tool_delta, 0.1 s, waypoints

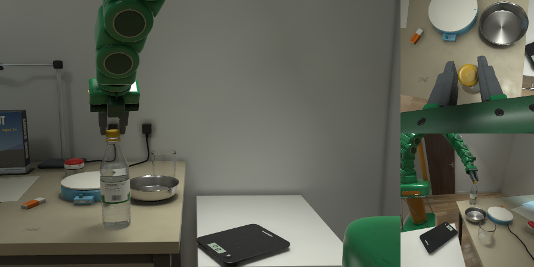R -192 116 807, -21 75 62, 95 0 31, 31. Camera 344, 0 16 99, 100 0 0

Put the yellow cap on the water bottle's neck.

R498500502500500500527
